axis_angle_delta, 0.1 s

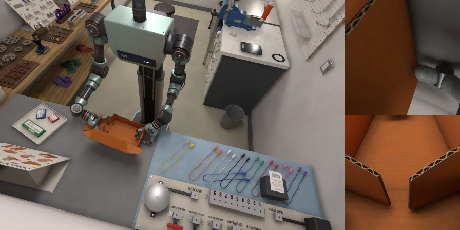R 399 -106 869, 2 88 -47, 100 -2 0, 126, tips 0 -89 137, 12 87 138, -12 87 138. L 419 111 870, 52 -51 -69, 31 86 -40, 26, tips 0 23 128, 12 -20 130, -12 -20 130. Base. Camera 863 344 1914, -56 -7 -83, -27 96 10

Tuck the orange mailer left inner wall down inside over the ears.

right position: 0.2 0.2 -0.1; rotation: -0.25 0.69 -0.68 0.3; thumb: 0.0 0.3 0.2; index: 0.0 0.0 0.0; middle: 0.0 -0.1 0.0
left position: 0.0 0.1 0.3; rotation: -0.27 -0.87 -0.41 3.5; gripper: 3.6; thumb: 0.0 0.4 0.2; index: 0.0 -0.8 0.0; middle: 0.0 -0.5 0.1
base: 0.0 0.0 0.0
